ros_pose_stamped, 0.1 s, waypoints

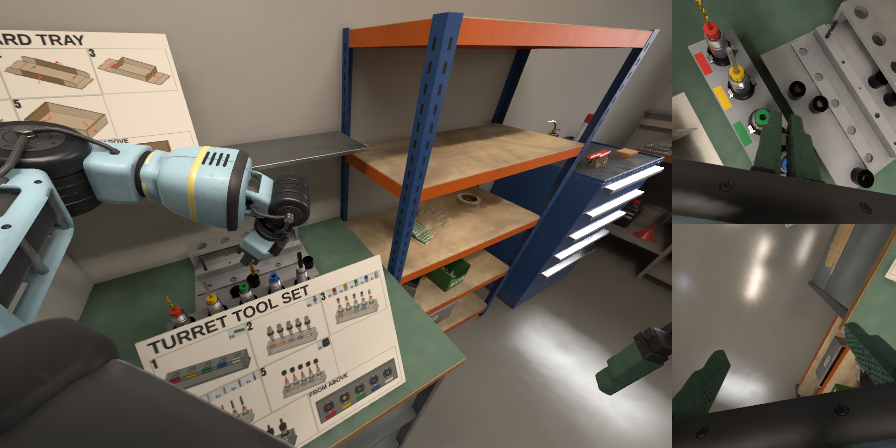R 319 -279 303, 0 1 -100, 17 99 1, 110. L 416 350 228, -5 58 -81, 100 9 0, 7. Base. Camera 116 30 603, 76 28 -58, 34 -94 0
right_pose: {position: {x: 0.3192, y: -0.2795, z: 0.3031}, orientation: {x: -0.085, y: -0.996, z: -0.005, w: 0.002}}
right_gripper: {position: 0.1100}
left_pose: {position: {x: 0.4161, y: 0.3502, z: 0.2277}, orientation: {x: -0.643, y: -0.701, z: -0.209, w: 0.226}}
left_gripper: {position: 0.0066}
base: {forward: 0.0000, left: 0.0000, turn_left: 0.000}

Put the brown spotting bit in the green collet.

right_pose: {position: {x: 0.3186, y: -0.2799, z: 0.3026}, orientation: {x: -0.085, y: -0.996, z: -0.004, w: -0.005}}
left_pose: {position: {x: 0.4136, y: 0.3528, z: 0.2280}, orientation: {x: -0.642, y: -0.701, z: -0.211, w: 0.228}}
left_gripper: {position: 0.0003}
base: {forward: 0.0001, left: 0.0003, turn_left: -0.001}
